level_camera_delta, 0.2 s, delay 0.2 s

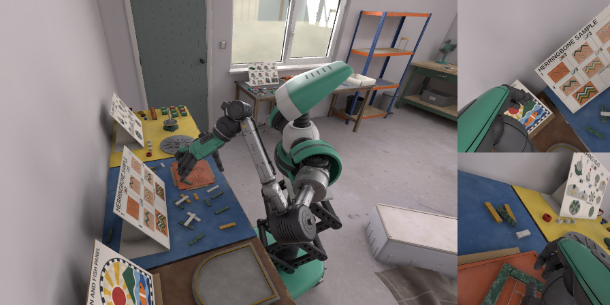R -251 813 1116, -19 98 -9, -90 -13 43, 11, tips 18 29 107, 17 66 108, 6 43 74, -10 40 66, -22 40 59. L -67 434 562, 0 100 0, 98 0 20, 96, tips 15 12 123, 21 -106 124, 4 -106 125, -13 -107 122, -28 -104 102. Base. Camera 837, 2 55 84, 100 -3 0

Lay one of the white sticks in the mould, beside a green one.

R533481408497500497499t500499500i500500500m500500500r500500500l500500500 L500500500 B500500500
